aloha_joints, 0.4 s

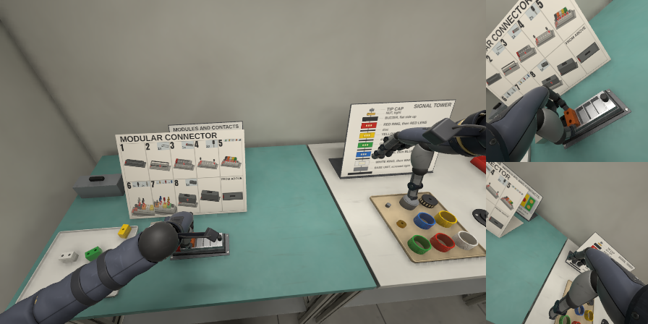R joints 19 123 -17 132 93 -43 41, 408 -364 337, 0 0 -100, 100 0 0, 96, tips 15 -12 123, 21 106 124, 4 106 125, -13 107 122, -28 104 102. L joints 28 37 -57 124 11 -86 63, 446 119 67, 1 -1 -100, -100 2 -1, 18, tips 14 -24 124, 15 -69 125, 6 -45 63, -10 -42 56, -22 -41 51. Torso joints 737. Base. Head -6 43. Camera 133 -9 654, 73 -7 -68, -10 -99 0
[0.484, 0.651, -0.990, 2.170, 0.198, -1.504, 1.092, 0.18, 0.014, -0.024, 0.124, 0.015, -0.069, 0.125, 0.006, -0.045, 0.063, -0.010, -0.042, 0.056, -0.022, -0.041, 0.051, 0.338, 2.153, -0.291, 2.312, 1.624, -0.742, 0.724, 1.00, 0.015, -0.012, 0.123, 0.021, 0.106, 0.124, 0.004, 0.106, 0.125, -0.013, 0.107, 0.122, -0.028, 0.104, 0.102, 0.737, 0.000, 0.000, 0.000, -0.102, 0.748]

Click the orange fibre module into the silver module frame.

[0.476, 0.651, -0.995, 2.155, 0.189, -1.487, 1.093, 0.02, 0.017, -0.047, 0.117, 0.018, -0.046, 0.118, 0.006, -0.045, 0.063, -0.010, -0.042, 0.056, -0.021, -0.041, 0.052, 0.333, 2.152, -0.286, 2.310, 1.623, -0.743, 0.726, 1.00, 0.015, -0.012, 0.123, 0.021, 0.106, 0.124, 0.004, 0.106, 0.125, -0.013, 0.107, 0.122, -0.028, 0.104, 0.102, 0.737, 0.000, 0.000, 0.000, -0.102, 0.748]
